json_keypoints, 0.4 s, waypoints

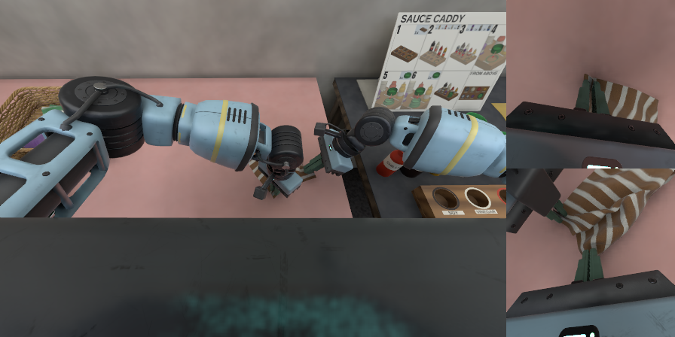R 445 -165 841, -1 48 -88, 100 3 0, 2. L 390 -66 814, 0 0 -100, 76 65 0, 7. Base. Head 0 60. Camera 150 0 1354, 50 0 -87, 0 -100 0
{"right": {"points": [446.1, -222.1, 946.7, 434.0, -165.1, 841.2, 455.5, -164.4, 841.3]}, "left": {"points": [389.9, -65.5, 933.6, 400.6, -57.3, 813.6, 380.2, -74.5, 813.6]}, "base": [0.0, 0.0, 0.000], "head": [0.002, 1.048]}

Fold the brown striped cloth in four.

{"right": {"points": [446.4, -222.2, 946.6, 433.7, -165.3, 841.1, 456.4, -164.6, 841.2]}, "left": {"points": [389.9, -65.2, 930.6, 398.7, -58.1, 810.6, 382.1, -72.1, 810.5]}, "base": [-0.1, 0.0, 0.000]}
